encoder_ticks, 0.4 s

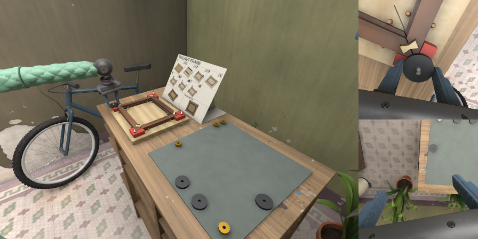R joints 126 60 -92 98 -67 115 -138, 678 -417 483, 0 0 -100, 0 100 0, 110. L joints 84 74 -84 102 -92 90 -67, 722 546 61, 0 0 -100, -100 9 0, 49. Torso joints 601. Base. Camera 284 -330 519, 64 55 -54, 64 -77 -3
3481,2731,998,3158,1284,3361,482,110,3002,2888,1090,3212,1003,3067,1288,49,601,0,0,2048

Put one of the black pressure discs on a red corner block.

3481,2730,998,3157,1284,3361,482,110,3002,2888,1089,3213,1003,3066,1288,64,601,0,0,2048
